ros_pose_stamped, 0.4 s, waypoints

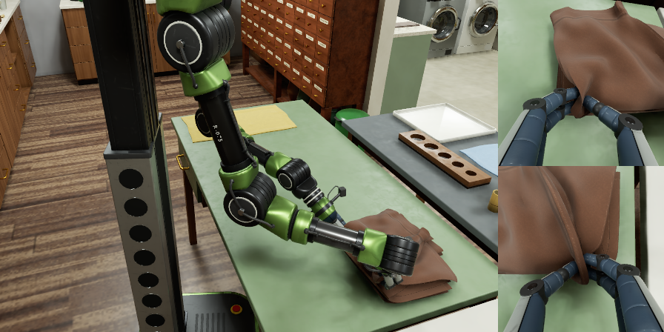R 538 -286 861, 32 26 -91, 37 -92 -13, 5, tips 0 -11 144, 12 11 145, -12 10 146. L 474 -96 863, 61 9 -79, 21 -98 5, 4, tips 0 10 143, 12 -10 145, -12 -11 146. Base. Camera 136 -1063 1687, 5 85 -52, 100 -6 0
right_pose: {position: {x: 0.5375, y: -0.2863, z: 0.8608}, orientation: {x: -0.962, y: -0.173, z: -0.184, w: 0.103}}
right_gripper: {position: 0.0049}
right_thumb: {thumb_x: 0.0000, thumb_y: -0.0112, thumb_z: 0.1441}
right_index: {index_x: 0.0115, index_y: 0.0111, index_z: 0.1453}
right_middle: {middle_x: -0.0115, middle_y: 0.0105, middle_z: 0.1455}
left_pose: {position: {x: 0.4745, y: -0.0960, z: 0.8627}, orientation: {x: -0.939, y: -0.109, z: -0.327, w: 0.011}}
left_gripper: {position: 0.0037}
left_thumb: {thumb_x: 0.0000, thumb_y: 0.0102, thumb_z: 0.1429}
left_index: {index_x: 0.0115, index_y: -0.0098, index_z: 0.1451}
left_middle: {middle_x: -0.0115, middle_y: -0.0115, middle_z: 0.1456}
base: {forward: 0.0000, left: 0.0000, turn_left: 0.000}

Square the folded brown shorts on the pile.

right_pose: {position: {x: 0.5391, y: -0.2944, z: 0.8628}, orientation: {x: -0.962, y: -0.173, z: -0.184, w: 0.103}}
right_gripper: {position: 0.0316}
right_thumb: {thumb_x: 0.0000, thumb_y: -0.0240, thumb_z: 0.1454}
right_index: {index_x: 0.0115, index_y: 0.0226, index_z: 0.1464}
right_middle: {middle_x: -0.0115, middle_y: 0.0221, middle_z: 0.1464}
left_pose: {position: {x: 0.4728, y: -0.0899, z: 0.8647}, orientation: {x: -0.939, y: -0.109, z: -0.327, w: 0.011}}
left_gripper: {position: 0.0327}
left_thumb: {thumb_x: 0.0000, thumb_y: 0.0241, thumb_z: 0.1455}
left_index: {index_x: 0.0115, index_y: -0.0217, index_z: 0.1464}
left_middle: {middle_x: -0.0115, middle_y: -0.0222, middle_z: 0.1469}
base: {forward: 0.0002, left: -0.0003, turn_left: 0.000}
